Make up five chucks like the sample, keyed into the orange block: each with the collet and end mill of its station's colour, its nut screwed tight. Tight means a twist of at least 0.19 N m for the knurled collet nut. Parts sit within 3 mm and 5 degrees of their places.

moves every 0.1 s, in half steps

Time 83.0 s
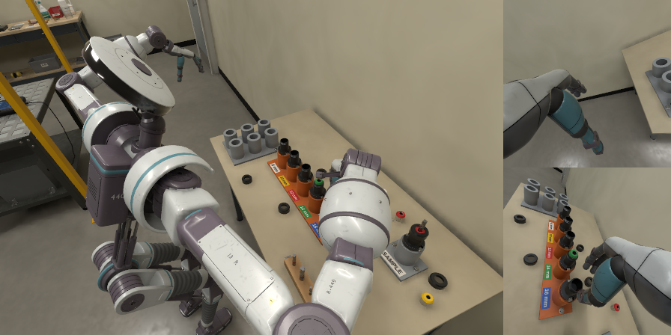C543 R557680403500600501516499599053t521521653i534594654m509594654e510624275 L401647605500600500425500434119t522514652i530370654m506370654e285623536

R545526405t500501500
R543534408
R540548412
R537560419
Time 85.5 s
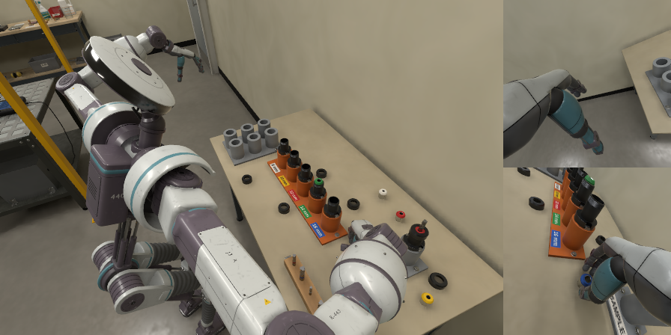C543 R570722374500600500515500599038t521529653i533587655m509587654e503621270 L401647605500600500425500434119t522514652i530370654m506370654e285623536

Rt500500501i500498500m500499500
Rt500504500i500495500m500496500
Rt500505500
Rt500506500i500495500m500495500
Rt500505500i500495500m500495500
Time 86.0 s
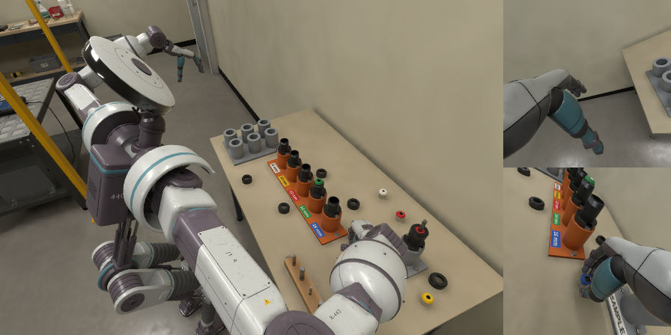C543 R570722374500600500515500599029t521533653i533582655m509583654e503621270 L401647605500600500425500434119t522514652i530370654m506370654e285623536

Rt500499500i500495500m500495500
Ri500498500m500501500
Rt500507498m500499499
Rt501513497i500498499m500497499
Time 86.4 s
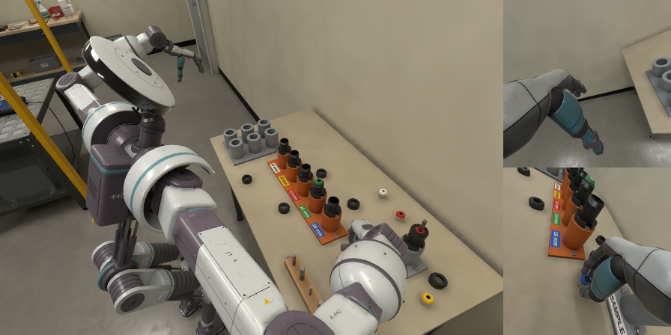C543 R570722374500600500515500599026t521533653i534579655m509581654e503621270 L401647605500600500425500434119t522514652i530370654m506370654e285623536

Rt501514497i499496499m499495499
Ri499495498m499495498
R500496500i499494498m500494498
R500478500m500494498
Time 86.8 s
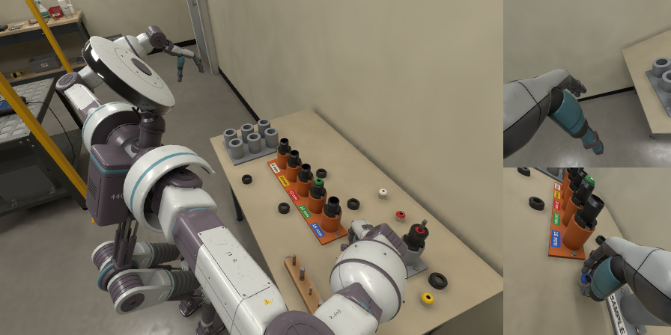C543 R570722374500600500515500599023t521536653i534580654m509580654e503621270 L401647605500600500425500434119t522514652i530370654m506370654e285623536

R500454500
R498426502
R497404507t501512497e478490488
R492394513e480492489
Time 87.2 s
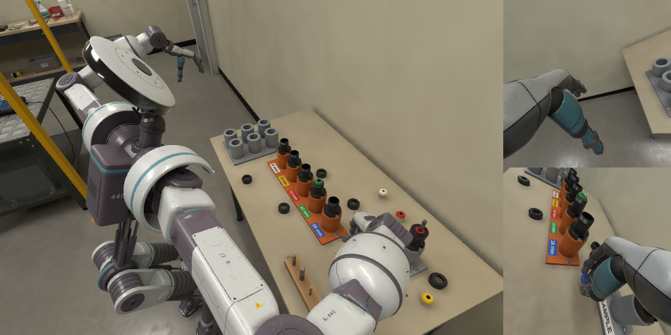C543 R570708375500600500515500599023t521536653i534580654m509580654e499619268 L401647605500600500425500434119t522514652i530370654m506370654e285623536

R489394520e482496489
R483398531e493494497
R477406544e505498503
R470420560e518504511
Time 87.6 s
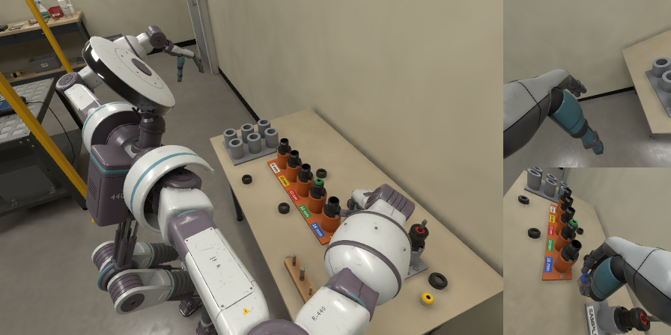C543 R567687381500600500515500599023t521536653i534580654m509580654e497618267 L401647605500600500425500434119t522514652i530370654m506370654e285623536

R464434573e527514514
R457448582
R455464585
R460490574
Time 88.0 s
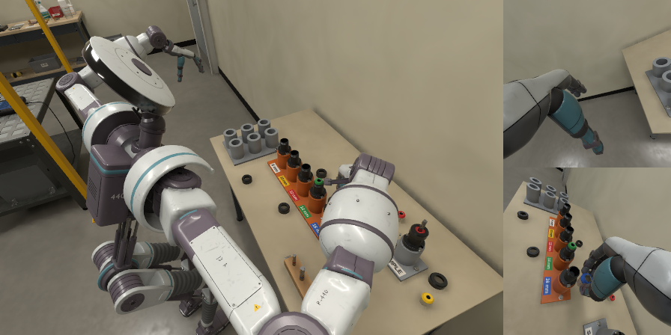C543 R558675397500600500515500599023t521536653i534580654m509580654e505621271 L401647605500600500425500434119t522514652i530370654m506370654e285623536

R469514556
R483518531
R494510511
R500504500
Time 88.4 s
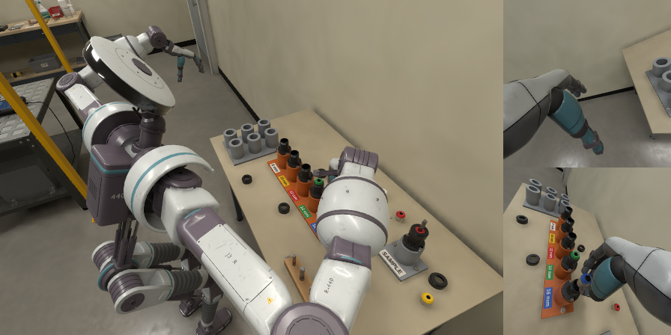C543 R554678405500600500515500599023t521536653i534580654m509580654e509623275 L401647605500600500425500434119t522514652i530370654m506370654e285623536

hold
hold
hold
R500514498502500500500
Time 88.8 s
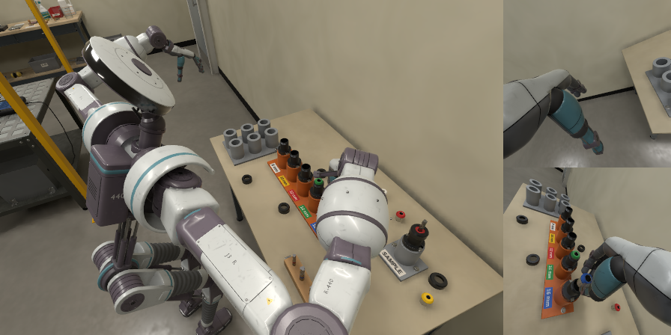C543 R554678405500600500515500599023t521536653i534580654m509580654e509623274 L401647605500600500425500434119t522514652i530370654m506370654e285623536

R499528496
R499534496
R500532500
R500526500
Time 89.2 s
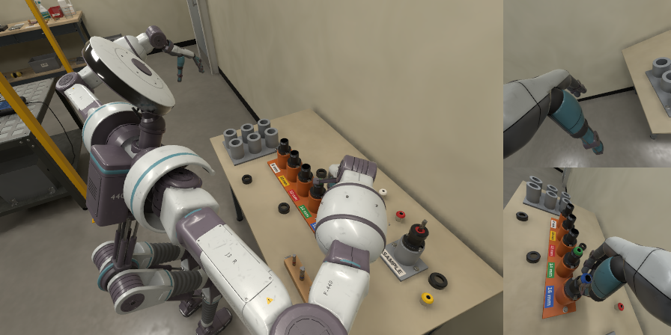C543 R554685404500600501515499599023t521536653i534580654m509580654e509622274 L401647605500600500425500434119t522514652i530370654m506370654e285623536

R500522500
hold
R500504500
hold
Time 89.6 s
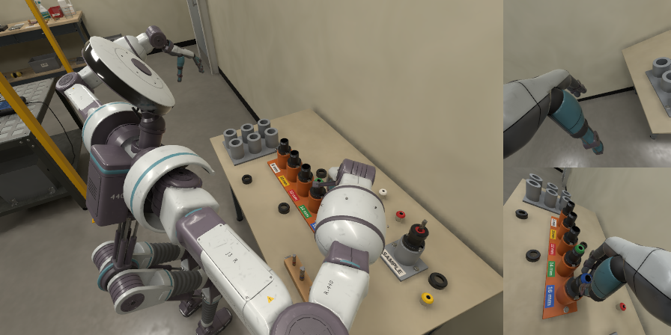C543 R554687404500600501515499599023t521536653i534580654m509580654e509622274 L401647605500600500425500434119t522514652i530370654m506370654e285623536

hold
Rt500506499i499497499m500497499
Rt500501500i500500501m500500501
R500500500t500499500i500501500m500501500
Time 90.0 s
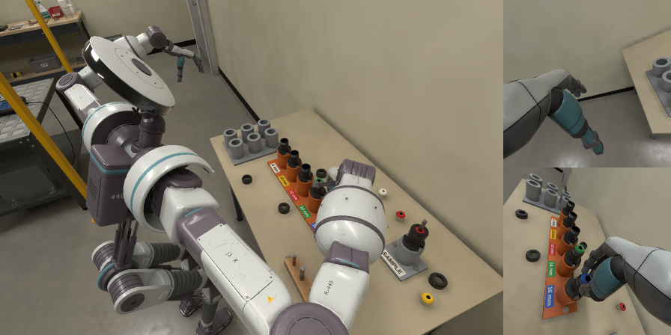C543 R554687404500600501515499599024t521535653i533580655m509580654e509622274 L401647605500600500425500434119t522514652i530370654m506370654e285623536

R500496500i500501500
R502474500500504500500t500500499i500501499m500502500
R510452500500508500500t500499500i500502500m500502500
R545458503500524500500t500495500i500506500m500506500
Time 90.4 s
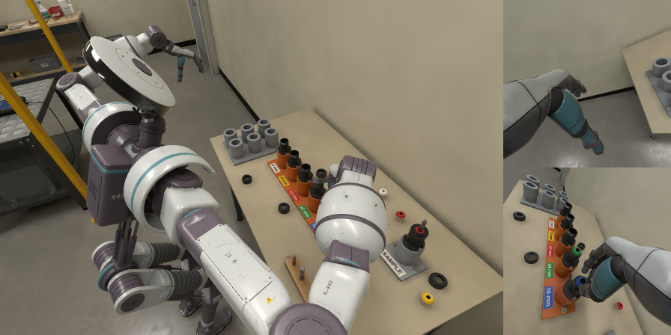C543 R555682404500600501518499598027t521534653i534581654m509582654e508622274 L401647605500600500425500434119t522514652i530370654m506370654e285623536

R582484504498540502500t500491500i500509500m500509500
R603512507500546502500t500489500i500511500m500511500
R607528506500544500500
R605538507500542498500
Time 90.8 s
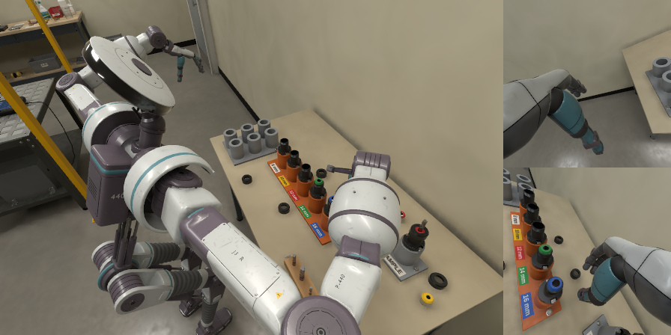C543 R574682405499600501546499589049t521524653i534593654m509593654e514626279 L401647605500600500425500434119t522514652i530370654m506370654e285623536

R600540505500542498500
R600542505499540496500
R600542505499540496500
R601544507500540498500
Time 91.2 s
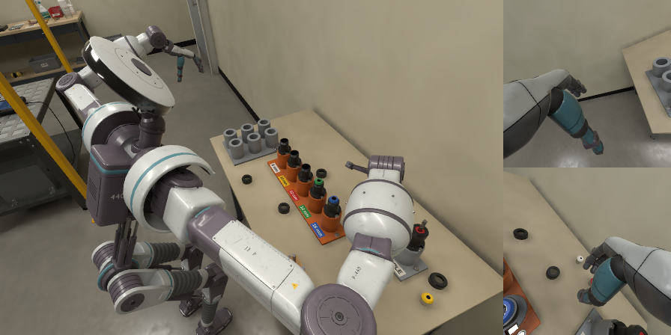C543 R595690407499600501569500572051t521522653i534594654m509594654e523633286 L401647605500600500425500434119t522514652i530370654m506370654e285623536

R601548507500540498500
R598552506499540496500e541536552
R592556505497540496500e537530549
R572556504497536496500e532532547
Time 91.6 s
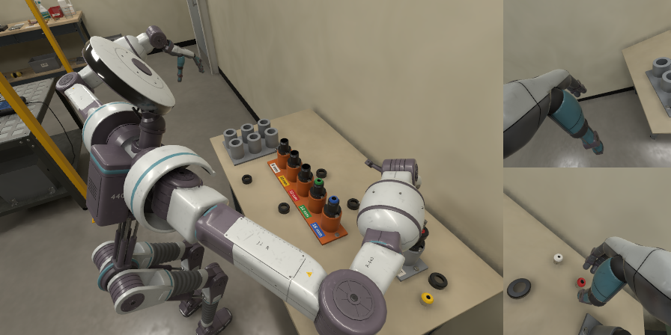C543 R615701408499600501587500549051t521522653i534594654m509594654e531640297 L401647605500600500425500434119t522514652i530370654m506370654e285623536

R549556504499528496500e522530535
R527540502499518496500e511516518
R510520500e506506509
hold
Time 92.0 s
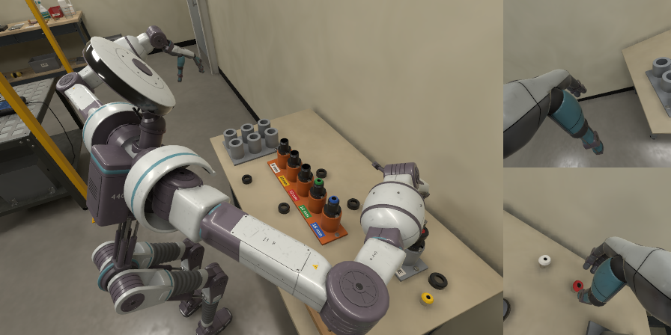C543 R622709408500600501593500536051t521522653i534594654m509594654e534644302 L401647605500600500425500434119t522514652i530370654m506370654e285623536

hold
hold
hold
R502526498t500503500i500499500m500499500
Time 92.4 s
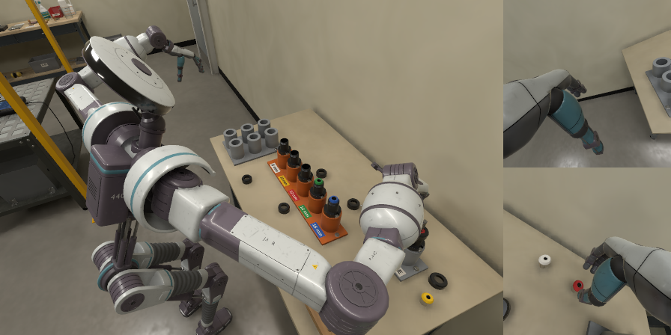C543 R622709408500600501593499537051t521522653i534594654m509594654e534644302 L401647605500600500425500434119t522514652i530370654m506370654e285623536

R502552498t500506500i500495500m500496500
R500564498498500502500
R500556500t500504500i500496500m500496500
R500538500500500500500t500499500i500501500m500501500
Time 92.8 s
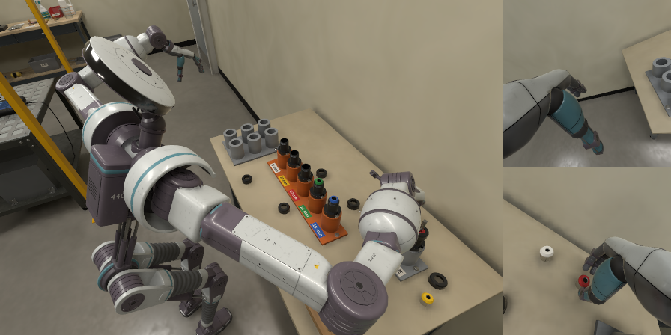C543 R622720408499600500593501537041t522528653i534589654m509590654e535647303 L401647605500600500425500434119t522514652i530370654m506370654e285623536

R500516500t500503500i500499500m500499500
Rt500499500
Rt500501500i500499500m500500501
Rt500505499i500498500m500498500
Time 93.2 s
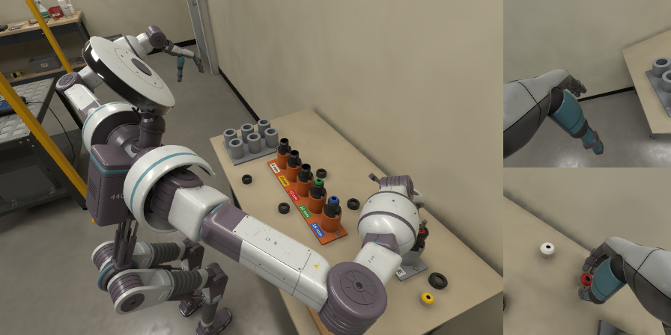C543 R622722408500600501593500537041t521528653i534588654m509590654e535648303 L401647605500600500425500434119t522514652i530370654m506370654e285623536

Rt500501500i500499500m500499500
Rt500501500i500497500m500496500
Rt500502500i500496500m500496500
Rt500503500i500496500m500495500
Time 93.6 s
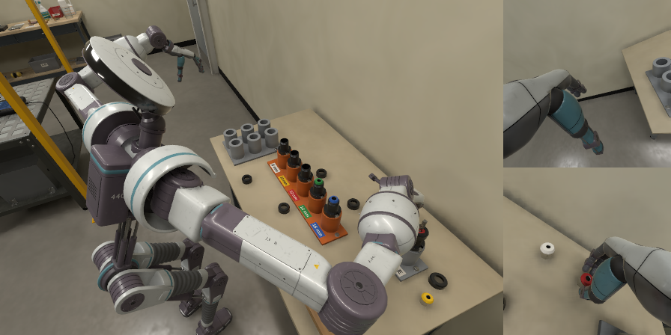C543 R622722408500600501593500537035t522531653i534585654m509586654e535648303 L401647605500600500425500434119t522514652i530370654m506370654e285623536

Ri500496500m500495500
Rt500503500i500496500m500496500
Rt500503500i500496500m500495500
Ri500496500m500495500
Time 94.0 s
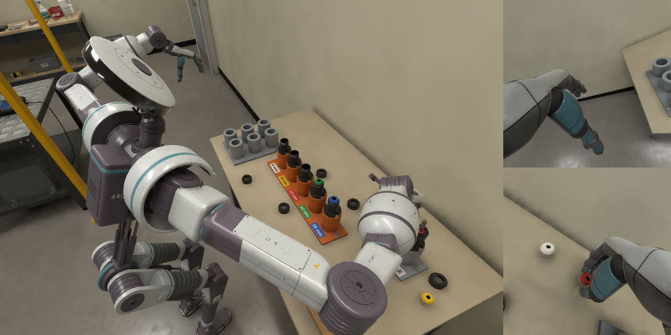C543 R622722408500600501593500537027t522534653i534581655m509581654e535648303 L401647605500600500425500434119t522514652i530370654m506370654e285623536

Rt500499500i500499500m501500500
Rt500505499i500498499m500499499
Rt501510498i499496499m500497498
Rt501513497i499495499m499495498
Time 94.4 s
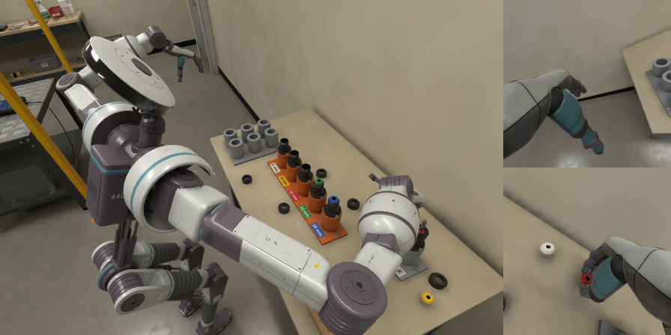C543 R622722408500600501593500537025t522535653i534580654m509580654e535648303 L401647605500600500425500434119t522514652i530370654m506370654e285623536

hold
R500496502t501512497i499493498m500494498
R496478503500496500500
R487454508500492500500
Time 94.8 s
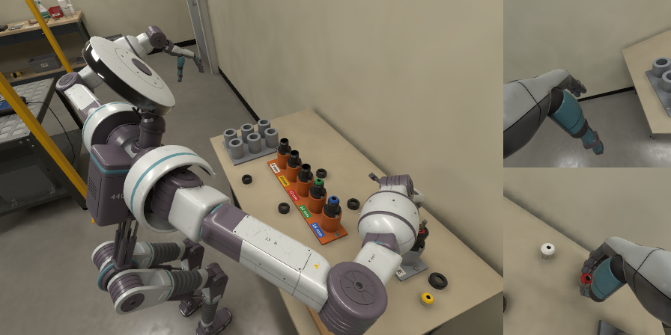C543 R622721408500600501593500538023t522536653i534580654m509579654e534647303 L401647605500600500425500434119t522514652i530370654m506370654e285623536

R461436519500484500500
R435428533500474500500
R418432540500470500500
R410440546500468500500
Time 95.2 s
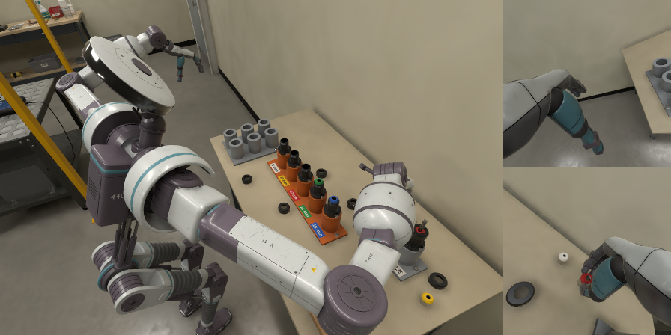C543 R610707414501600500585499552023t522536653i534580654m509579654e532643299 L401647605500600500425500434119t522514652i530370654m506370654e285623536

R406448546500468502500
R406452546500468502500
R405452549500470502500
R405452549500470502500e502490502
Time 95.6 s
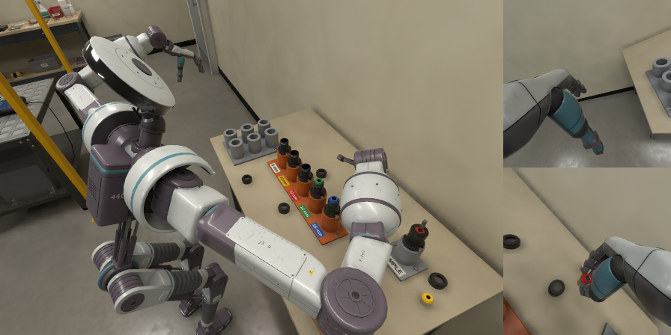C543 R591697424501600500572499570023t522536653i534580654m509579654e531641297 L401647605500600500425500434119t522514652i530370654m506370654e285623536

R405452549500470502500e505490505
R405452549500468502500e508494509
R403454549500468502500e514498520
R403452551500470502500
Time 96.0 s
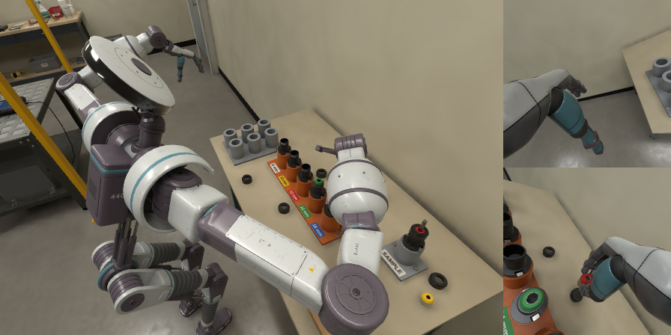C543 R571687434501600500555499584023t522536653i534580654m509579654e533639299 L401647605500600500425500434119t522514652i530370654m506370654e285623536

R403452551500470502500
R403454549500468502500
R401460549498466502500
R403468549498466502500
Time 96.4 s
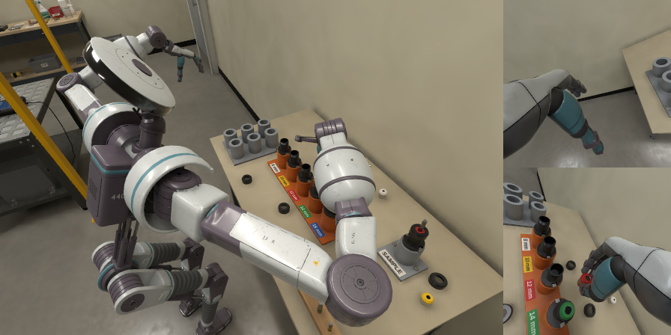C543 R550678444501600500534500594023t522536653i534580654m509579654e537641306 L401647605500600500425500434119t522514652i530370654m506370654e285623536

R416486545501468504500
R433504536501472504500
R463512520500482502500
R487510506
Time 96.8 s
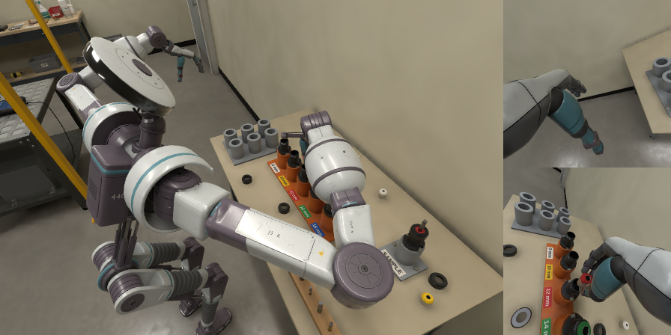C543 R536678451500600500516500599023t522536653i534580654m509579654e541644313 L401647606500600500425500433119t522514652i530370654m506370654e285623536

hold
R500500500
hold
hold
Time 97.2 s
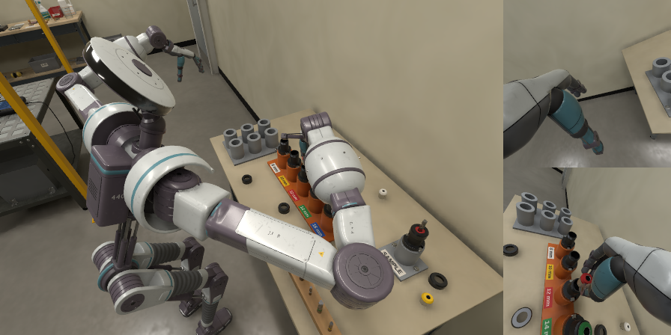C543 R536678451500600500515500599023t522536653i534580654m509579654e541644313 L401647605500600500425500434119t522514652i530370654m506370654e285623536

R500514500e497498496
R502528498e495502495
R502534498e495504495
R500532498e497504494
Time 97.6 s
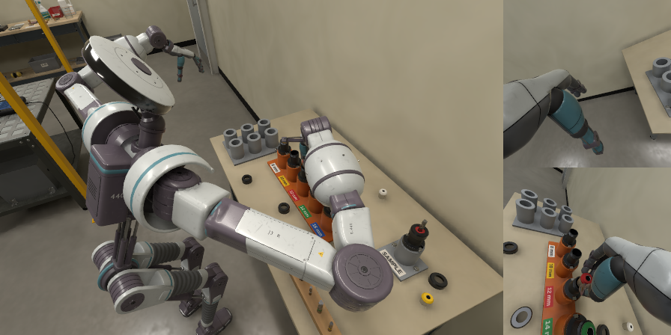C543 R536682451500600500515500599023t522536653i534580654m509579654e540645312 L401647605500600500425500434119t522514652i530370654m506370654e285623536

R500524500
R500520500
R500510500
hold
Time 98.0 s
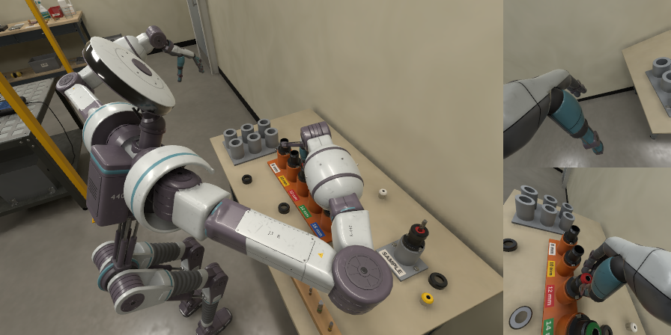C543 R537687451500600500515500599023t522536653i534579654m509579654e540645311 L401647605500600500425500434119t522514652i530370654m506370654e285623536

hold
Rt502509498i499495499m500496499
Rt501503500i500498500m500499500
R500502500t500499500i500501500m500501500
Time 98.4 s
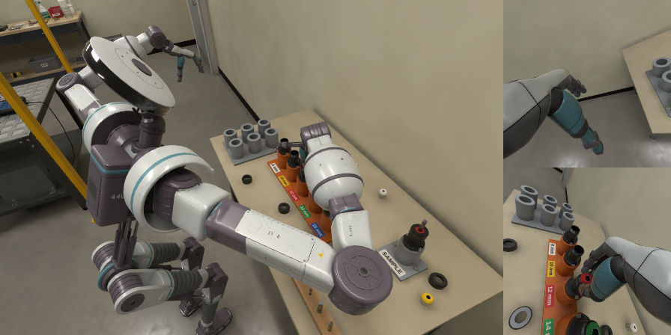C543 R536687451500600501515499599025t522534653i534580655m509579654e540645311 L401647605500600500425500434119t522514652i530370654m506370654e285623536

R500496500
R502472500t500500499m500501500
R510450498t500499500i500502500m500503500
R543456493500506500500t499494500i500506500m500507500
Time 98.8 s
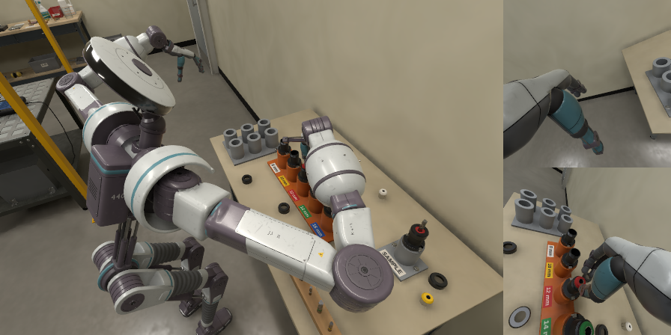C543 R538680451500600500515500599028t522534653i534582654m509582654e540644312 L401647605500600500425500434119t522514652i530370654m506370654e285623536

R581482486500512502500t499491501i500510500m500510501
R603506483500514502500t500489500i500511500m500511501
R606522482500514500500
R605530484500512498500t500496500i500504500
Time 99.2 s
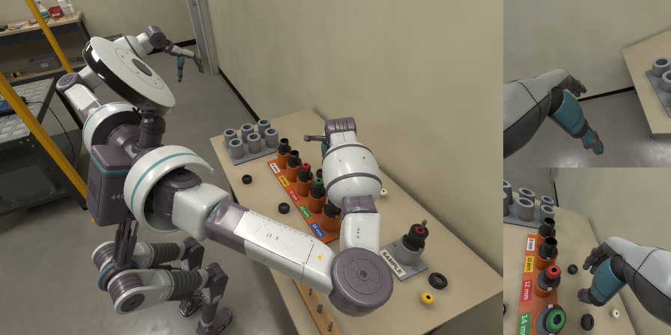C543 R559682447499600501525500597050t521522653i534593655m509593655e539644310 L401647605500600500425500434119t522514652i530370654m506370654e285623536

R603534485500512498500e497502496
R601536483500512498500e500502502
R603536483500512498500e503504506
R603538483500512498500
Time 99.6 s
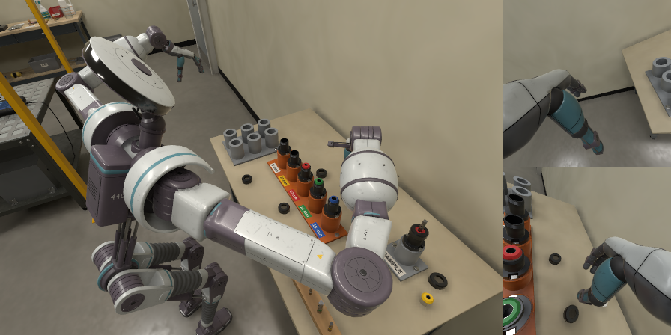C543 R581689444499600500533500594052t521522653i534594655m509594655e540645310 L401647605500600500425500434119t522514652i530370654m506370654e285623536

R603536485500512498500
R601538485500512498500
R599540483502512498500
R597544484502512498500
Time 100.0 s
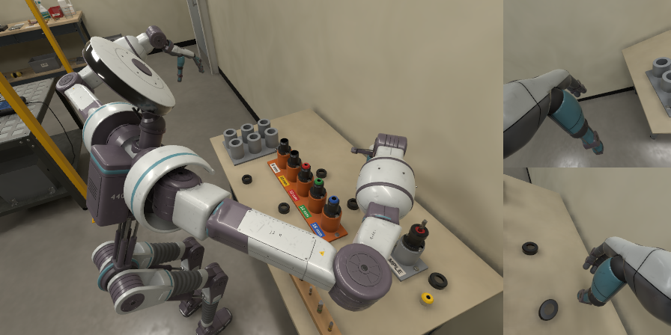C543 R602697440499600501541500591052t521522653i534594655m509594655e541648314 L401647605500600500425500434119t522514652i530370654m506370654e285623536

R593550484500512498500
R575556489500512498500
R552554493499510496500e505512515
R526536496
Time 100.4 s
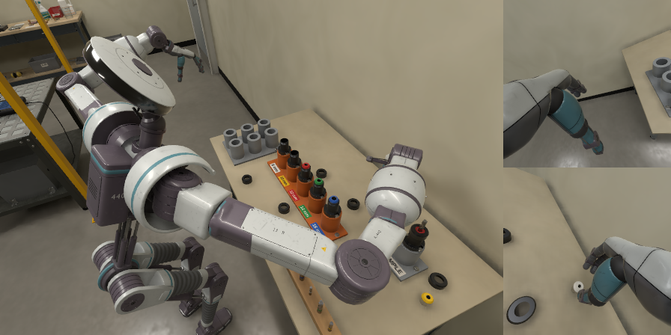C543 R616708438499600501548500588052t521522653i534594655m509594655e543652319 L401647605500600500425500434119t522514652i530370654m506370654e285623536

R508516501
hold
hold
R500500500
hold
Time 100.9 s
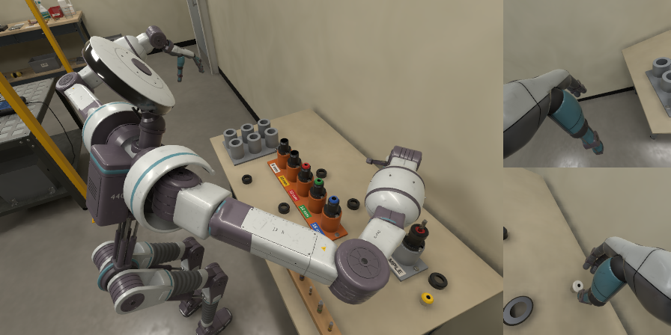C543 R616709438500600500548499588052t521522653i534594655m509594655e543652319 L401647605500600500425500434119t522514652i530370654m506370654e285623536

R500504500t500503500i500498500m500498500
R500524500t500506500i500495500m500495500
R500548498t500506500m500495500
R500562498i500495500m500495500
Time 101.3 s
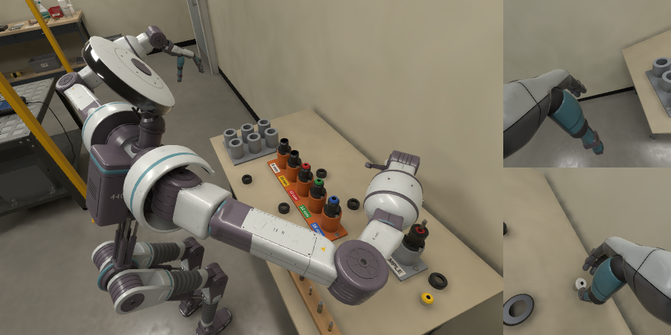C543 R616716438500600500548500588042t521527653i534589655m509589655e543654320 L401647605500600500425500434119t522514652i530370654m506370654e285623536

R502556498t500503500i500499500m500499500
R500536500t500499500i500499500m500499500
R500514500t500502500i500499500m500498500
Rt500501500m500499500
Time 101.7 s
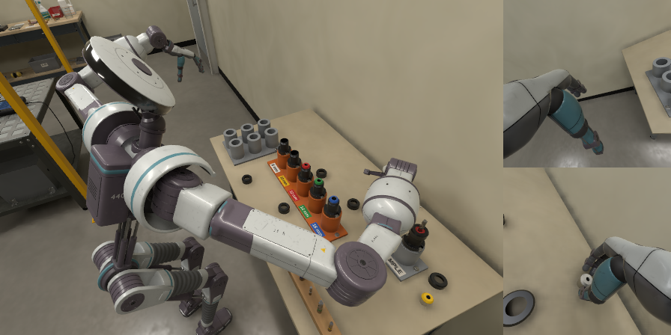C543 R617722438500600501548499588038t521529653i534588655m509587654e542657320 L401647605500600500425500434119t522514652i530370654m506370654e285623536

Rt500501500
hold
R500502500
hold
hold
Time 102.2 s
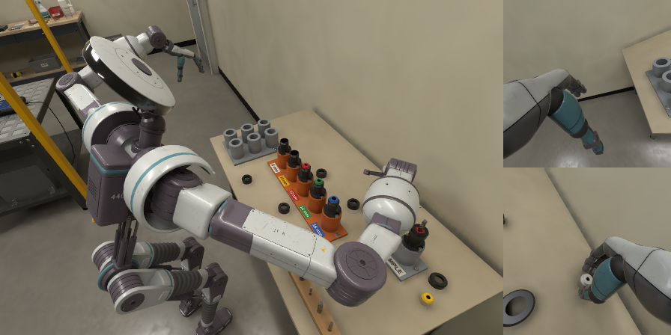C543 R617722438500600501548499588037t522529653i534587655m509587655e542657320 L401647605500600500425500434119t522514652i530370654m506370654e285623536

Rt500503500i500497500m500496500
Rt500505500i500495500m500495500
Rm500495500
Rt500504500i500495500m500495500
